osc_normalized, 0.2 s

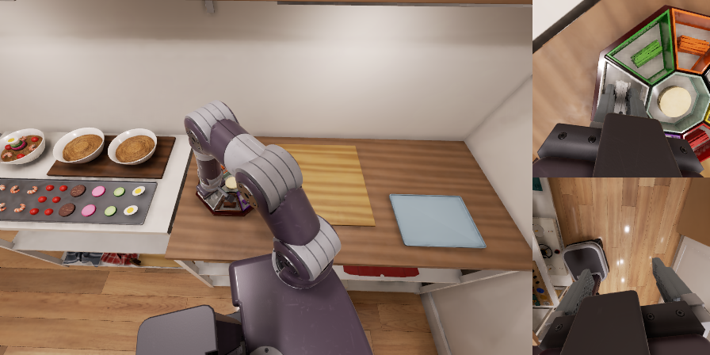R 379 -445 253, 0 0 -100, 0 -100 0, 94. L -168 561 56, -16 26 -95, 85 52 0, 23. Base. Head 78 56. Camera -46 70 844, 12 55 -83, 98 -21 0

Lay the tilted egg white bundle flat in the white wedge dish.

[0.000, 0.000, 0.000, 0.000, 0.000, 0.000, -1.00, -0.001, 0.002, -0.078, 0.000, 0.000, 0.000, 0.55, 0.000, 0.000, 0.000, 0.000, 0.000]
